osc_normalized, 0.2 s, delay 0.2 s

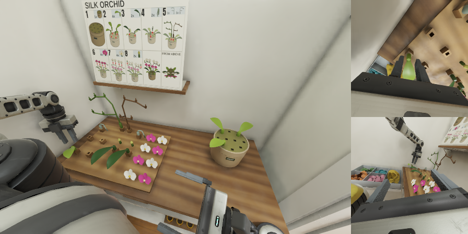R 202 125 179, -24 97 2, 88 21 42, 110. L 135 694 94, -9 -10 -99, 78 -63 -1, 30. Base. Head 35 36. Camera 111 51 520, 66 47 -59, 58 -82 0

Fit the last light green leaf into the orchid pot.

[0.000, 0.000, 0.000, 0.000, 0.000, 0.000, -1.00, -0.010, -0.007, -0.050, 0.000, 0.000, 0.000, 0.45, 0.000, 0.000, 0.000, 0.000, 0.000]
